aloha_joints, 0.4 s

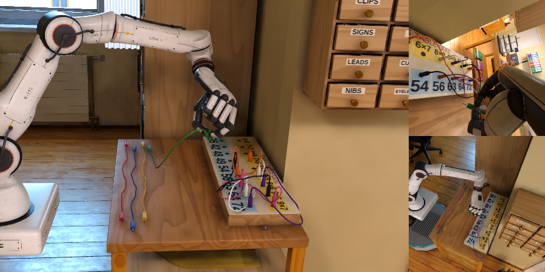R joints -23 25 77 -82 109 26, 625 53 946, -36 -39 -85, 73 -69 1, 0, tips 25 53 155, 27 79 157, 9 64 89, -15 61 79, -31 60 72. Torso joints 332. Base. Camera 454 -1249 1438, 12 93 -35, 99 -11 5
[-0.401, 0.431, 1.351, -1.430, 1.908, 0.451, 0.00, 0.025, 0.053, 0.155, 0.027, 0.079, 0.157, 0.009, 0.064, 0.089, -0.015, 0.061, 0.079, -0.031, 0.060, 0.072, 0.332, 0.000, 0.000, 0.000]

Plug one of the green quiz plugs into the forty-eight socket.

[-0.512, 0.417, 1.417, -1.419, 1.597, 0.312, 0.00, 0.026, 0.067, 0.148, 0.029, 0.065, 0.149, 0.009, 0.064, 0.089, -0.015, 0.062, 0.079, -0.031, 0.060, 0.072, 0.332, 0.000, 0.000, 0.000]
